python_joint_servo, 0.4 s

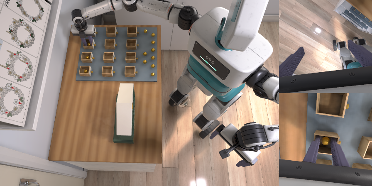R joints 87 68 -102 42 -79 79 -75, 437 -674 879, 0 0 -100, -74 67 0, 31. L joints -16 130 39 103 131 -96 35, 377 315 1183, 0 0 -100, 0 -100 0, 128. Torso joints 379. Base. Camera 709 231 2126, -22 -32 -92, -77 64 -3
right.servo_j([1.514, 1.187, -1.784, 0.730, -1.387, 1.379, -1.306])
right.gripper.move(0.031)
left.servo_j([-0.281, 2.268, 0.675, 1.798, 2.290, -1.669, 0.603])
left.gripper.move(0.128)
torso.move(0.379)
base.move(0.000, 0.000, 0.000)

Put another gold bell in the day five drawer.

right.servo_j([1.528, 1.193, -1.783, 0.740, -1.395, 1.391, -1.302])
right.gripper.move(0.036)
